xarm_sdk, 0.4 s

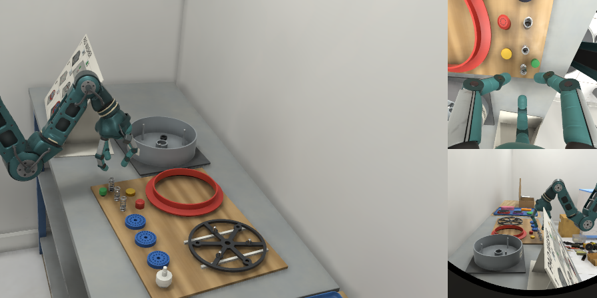R 446 22 108, 1 0 -100, -94 34 -1, 48, tips 0 -32 152, 28 16 152, -28 16 152. Base. Camera 108 -1301 945, 40 78 -49, 91 -39 13
arm.set_servo_cartesian([445.6, 22.3, 107.9, -179.6, 0.4, -109.8])
arm.set_gripper_position(275)
arm.move_thumb(0.0, -32.1, 152.4)
arm.move_index(27.9, 16.1, 152.4)
arm.move_middle(-27.8, 16.1, 152.5)
base.move(0.0, 0.0, 0.0)

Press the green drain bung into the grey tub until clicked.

arm.set_servo_cartesian([415.4, 1.4, 87.4, -179.9, 0.2, -107.5])
arm.set_gripper_position(273)
arm.move_thumb(0.0, -31.9, 152.5)
arm.move_index(27.6, 16.0, 152.4)
arm.move_middle(-27.4, 15.7, 152.8)
